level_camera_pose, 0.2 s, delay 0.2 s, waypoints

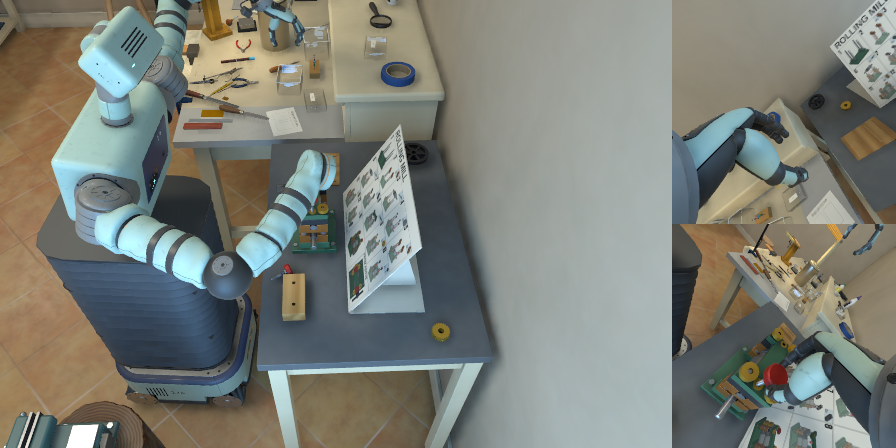R -62 907 884, -1 100 -1, -4 1 100, 17, tips 12 19 104, 12 58 105, 6 38 52. L -138 731 1309, 0 100 0, -99 0 -14, 48, tips 13 -9 104, 17 -69 106, 4 -70 105. Base. Camera 1113, 0 75 66, 100 0 0
R485727471499600499496501600017t500500500i500500500m500500500 L465683577500600500401500486048t500500500i500500500m500500500 B500500500

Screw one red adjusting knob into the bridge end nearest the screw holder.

R485727471499600499496501600001t501517496i503483495 L466683577500600501401500486048
